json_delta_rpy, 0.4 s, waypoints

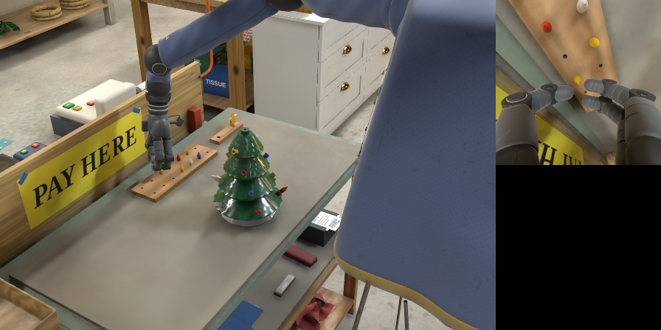R 959 -266 56, -3 23 -97, -86 49 14, 15, tips 0 -20 159, 15 18 160, -15 18 160. Base. Camera -152 899 1070, 46 -70 -54, -85 -53 -3

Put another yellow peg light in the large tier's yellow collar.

{"arm": {"position": {"x": 0.0, "y": 1.0, "z": -23.8}, "rotation": {"roll": 0.0, "pitch": -0.1, "yaw": -0.1}, "thumb": {"thumb_x": 0.0, "thumb_y": 0.5, "thumb_z": 0.0}, "index": {"index_x": 0.0, "index_y": -0.2, "index_z": 0.4}, "middle": {"middle_x": 0.0, "middle_y": 0.3, "middle_z": 0.1}}}
